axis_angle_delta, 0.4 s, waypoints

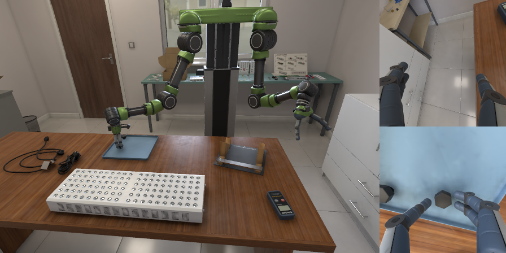R 317 -681 36, 0 0 -100, 96 30 0, 43, tips 0 -31 145, 12 29 147, -12 29 147. L 491 399 183, 64 28 -72, -3 -92 -38, 126, tips 0 75 145, 12 -74 147, -12 -74 147. Base. Camera 1424 -205 704, -89 -2 -45, -1 100 -3

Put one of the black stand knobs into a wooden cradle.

right position: 0.0 0.0 -0.5; rotation: -0.89 -0.44 0.14 0.1; gripper: 4.3; thumb: 0.0 0.0 0.0; index: 0.0 0.0 0.0; middle: 0.0 0.0 0.0
left position: 0.0 0.0 0.0
base: 0.0 0.0 0.0
